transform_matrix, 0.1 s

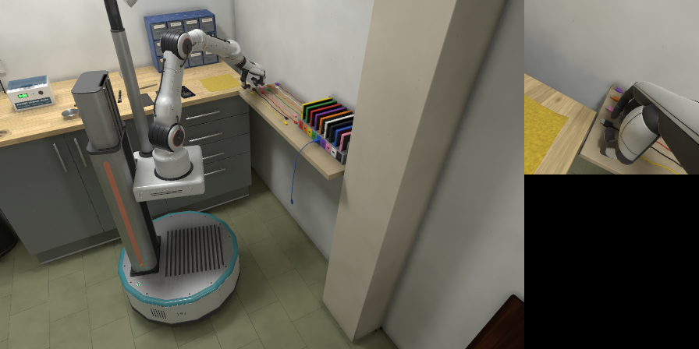R 506 529 918, 0 15 -99, 96 27 5, 12, tips 24 43 155, 25 90 156, 9 62 105, -14 57 93, -30 55 84. Base. Camera 232 -1282 1728, 14 78 -61, 98 -18 -1
matrix: -0.274 0.962 0.004 0.506 0.951 0.270 0.152 0.529 0.145 0.046 -0.988 0.918; gripper: 0.012; thumb: 0.024 0.043 0.155; index: 0.025 0.090 0.156; middle: 0.009 0.062 0.105; ring: -0.014 0.057 0.093; little: -0.030 0.055 0.084
base: 0.000 0.000 0.000

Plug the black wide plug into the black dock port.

matrix: -0.271 0.963 0.005 0.514 0.951 0.267 0.153 0.528 0.146 0.046 -0.988 0.908; gripper: 0.008; thumb: 0.024 0.047 0.154; index: 0.025 0.086 0.155; middle: 0.009 0.062 0.103; ring: -0.014 0.057 0.091; little: -0.030 0.055 0.083
